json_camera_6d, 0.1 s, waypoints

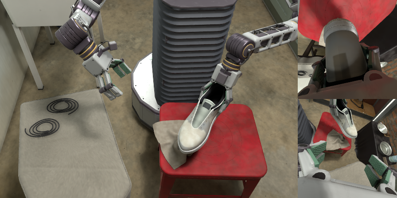R -91 -47 955, 62 65 44, -18 66 -73, 112. L 245 13 1073, -31 85 43, 78 49 -40, 76. Camera 996, 1 -65 -76
{"right": {"position": [-0.091, -0.047, 0.955], "rotation": [0.764, -0.374, -0.526, -0.180, 0.659, -0.730], "gripper": 0.112}, "left": {"position": [0.245, 0.013, 1.073], "rotation": [0.545, -0.211, 0.811, 0.778, 0.486, -0.397], "gripper": 0.076}}

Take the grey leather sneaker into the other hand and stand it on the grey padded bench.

{"right": {"position": [-0.050, -0.024, 0.940], "rotation": [0.807, -0.372, -0.459, -0.074, 0.707, -0.703], "gripper": 0.112}, "left": {"position": [0.220, 0.026, 1.055], "rotation": [0.678, -0.081, 0.731, 0.616, 0.606, -0.504], "gripper": 0.065}}
